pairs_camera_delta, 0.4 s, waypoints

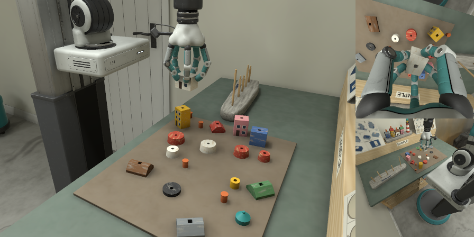R 25 -129 806, -1 90 44, 95 -13 29, 46, tips 0 -29 146, 34 -12 146, 17 23 146, -21 28 146, -27 -9 146. Base. Camera 1292, 1 -90 -44

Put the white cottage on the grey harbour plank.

position x=+62 y=-52 z=+69 rotation rx=+0.4 ry=+15.2 rz=+7.6 grip=-15 thumb thumb_x=+0 thumb_y=+4 thumb_z=-1 index index_x=-7 index_y=+3 index_z=-2 middle middle_x=-5 middle_y=-7 middle_z=-3 ring ring_x=+5 ring_y=-4 ring_z=-1 little little_x=+5 little_y=+4 little_z=-2 | base forward=+0 left=+0 turn_left=+0.0
